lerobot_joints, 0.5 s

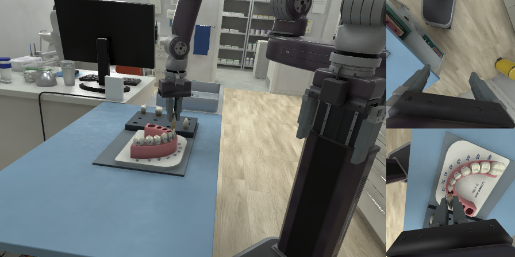R joints 13 50 28 88 -1 14 90, 436 -274 125, 0 0 -100, 98 -20 0, 16. L joints 7 25 30 101 0 24 -7, 419 230 250, 0 0 -100, 0 100 0, 94. Torso joints 928. Base. Camera 873 443 439, -54 -75 -39, -82 56 8
{"right_j1.pos": 12.7, "right_j2.pos": 49.8, "right_j3.pos": 28.2, "right_j4.pos": 87.8, "right_j5.pos": -0.8, "right_j6.pos": 14.2, "right_j7.pos": 89.7, "right_grip.pos": 17, "left_j1.pos": 6.6, "left_j2.pos": 24.9, "left_j3.pos": 30.3, "left_j4.pos": 100.8, "left_j5.pos": 0.0, "left_j6.pos": 24.0, "left_j7.pos": -6.6, "left_grip.pos": 100, "t1.pos": 928.5, "forward.pos": 0.0, "left.pos": 0.0, "turn_left.pos": 0.0}

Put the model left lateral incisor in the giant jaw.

{"right_j1.pos": 12.6, "right_j2.pos": 54.9, "right_j3.pos": 28.5, "right_j4.pos": 84.1, "right_j5.pos": -1.0, "right_j6.pos": 12.6, "right_j7.pos": 89.9, "right_grip.pos": 0, "left_j1.pos": 6.6, "left_j2.pos": 24.9, "left_j3.pos": 30.3, "left_j4.pos": 100.8, "left_j5.pos": 0.0, "left_j6.pos": 24.0, "left_j7.pos": -6.6, "left_grip.pos": 100, "t1.pos": 928.5, "forward.pos": 0.0, "left.pos": 0.0, "turn_left.pos": 0.0}
